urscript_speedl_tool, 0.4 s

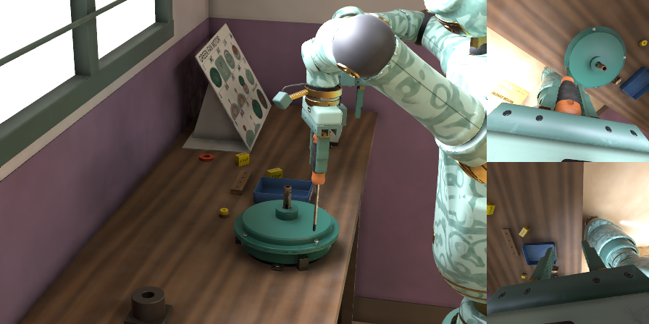R 250 610 1856, 0 100 0, 100 0 -4, 52. L 150 575 1440, -2 100 -1, -18 1 98, 31. Base. Camera 801, 0 37 93, 100 -1 0

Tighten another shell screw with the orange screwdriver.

speedl(in_tool([0.000, 0.000, 0.000, 0.00, 0.00, 0.00]), a=5) # right
rq_move(134) # right
speedl(in_tool([-0.011, -0.003, 0.031, -0.01, 0.01, -0.33]), a=5) # left
rq_move(203) # left
set_base([0.000, 0.000, 0.000])
